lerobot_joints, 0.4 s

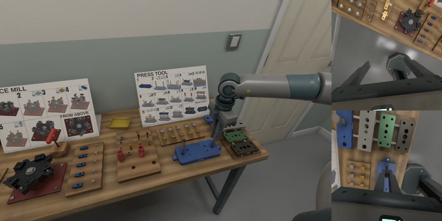R joints 104 73 -112 119 -90 81 -37, 482 -424 911, 0 0 -100, -99 13 0, 13. L joints 109 76 -77 128 -65 111 -98, 391 402 1125, -1 0 -100, 41 -91 0, 128. Torso joints 682. Base. Camera 133 -34 1421, 73 -31 -61, -39 -92 0
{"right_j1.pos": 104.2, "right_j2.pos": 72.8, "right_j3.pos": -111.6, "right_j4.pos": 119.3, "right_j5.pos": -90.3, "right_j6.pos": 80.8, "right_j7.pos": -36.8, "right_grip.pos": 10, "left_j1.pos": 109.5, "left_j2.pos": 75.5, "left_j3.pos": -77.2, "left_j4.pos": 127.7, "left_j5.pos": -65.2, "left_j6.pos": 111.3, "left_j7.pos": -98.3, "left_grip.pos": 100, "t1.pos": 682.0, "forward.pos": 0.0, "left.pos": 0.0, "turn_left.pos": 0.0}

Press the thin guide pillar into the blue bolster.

{"right_j1.pos": 102.5, "right_j2.pos": 72.9, "right_j3.pos": -112.2, "right_j4.pos": 119.0, "right_j5.pos": -91.8, "right_j6.pos": 79.2, "right_j7.pos": -37.0, "right_grip.pos": 0, "left_j1.pos": 109.4, "left_j2.pos": 75.2, "left_j3.pos": -77.2, "left_j4.pos": 127.5, "left_j5.pos": -65.2, "left_j6.pos": 111.3, "left_j7.pos": -98.3, "left_grip.pos": 100, "t1.pos": 681.4, "forward.pos": 0.0, "left.pos": 0.0, "turn_left.pos": 0.0}
